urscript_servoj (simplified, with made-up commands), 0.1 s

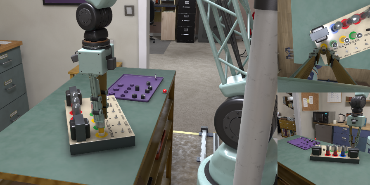R joints 2 17 134 0 29 -18, 524 -16 130, -1 0 -100, 28 -96 0, 25. Torso joints 101. Base. Camera -98 750 595, 48 -80 -37, -86 -52 -1
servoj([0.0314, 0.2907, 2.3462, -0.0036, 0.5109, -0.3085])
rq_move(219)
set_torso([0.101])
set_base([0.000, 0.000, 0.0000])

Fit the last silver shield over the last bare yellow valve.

servoj([0.0304, 0.3142, 2.3626, -0.0067, 0.4670, -0.3050])
rq_move(254)
